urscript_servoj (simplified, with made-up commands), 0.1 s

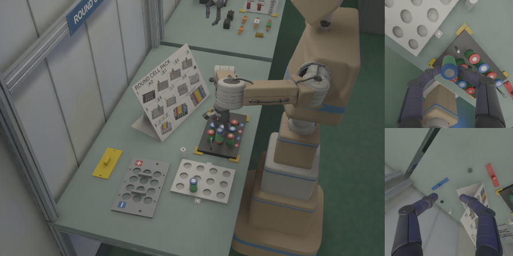R joints 125 29 -129 69 -69 26 -5, 533 -357 332, 24 -1 -97, -68 72 -17, 44, tips 0 -30 146, 0 30 147. L joints 98 31 -112 113 -71 -1 -54, 346 226 144, 0 0 -100, 71 -70 0, 26, tips 0 23 145, 0 -20 146. Torso joints 597. Base. Camera 147 1421 1369, 18 -68 -71, -96 -26 0
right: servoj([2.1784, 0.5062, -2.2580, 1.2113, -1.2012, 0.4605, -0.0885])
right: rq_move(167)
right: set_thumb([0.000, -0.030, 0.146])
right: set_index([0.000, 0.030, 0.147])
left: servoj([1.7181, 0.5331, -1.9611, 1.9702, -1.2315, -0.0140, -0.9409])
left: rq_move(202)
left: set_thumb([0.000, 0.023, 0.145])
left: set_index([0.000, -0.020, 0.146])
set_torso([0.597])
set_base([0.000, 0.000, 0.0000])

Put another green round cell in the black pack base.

right: servoj([2.1781, 0.5074, -2.2573, 1.2131, -1.2005, 0.4593, -0.0877])
right: set_thumb([0.000, -0.031, 0.146])
left: servoj([1.7241, 0.3472, -1.9369, 1.9001, -1.2237, 0.0263, -0.8191])
left: rq_move(232)
left: set_thumb([0.000, 0.008, 0.140])
left: set_index([0.000, 0.000, 0.138])
set_torso([0.598])
